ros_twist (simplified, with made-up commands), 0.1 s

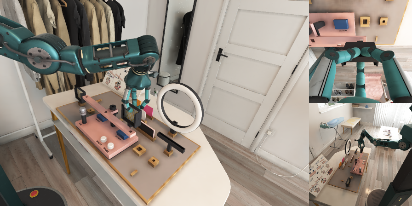R 559 290 257, -2 -4 -100, 54 -84 2, 11, tips 0 -10 150, 8 5 150, -19 11 152. Base. Camera 739 -209 595, -18 84 -51, 96 27 11

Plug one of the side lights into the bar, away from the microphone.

twist: {linear: {x: 0.006, y: -0.008, z: -0.004}, angular: {x: 0.00, y: 0.00, z: 0.00}}
gripper: {position: 0.000}
thumb: {thumb_x: 0.000, thumb_y: 0.000, thumb_z: 0.000}
index: {index_x: 0.000, index_y: 0.000, index_z: 0.000}
middle: {middle_x: 0.000, middle_y: 0.000, middle_z: 0.000}
cmd_vel: {linear: {x: 0.000, y: 0.000}, angular: {z: 0.00}}
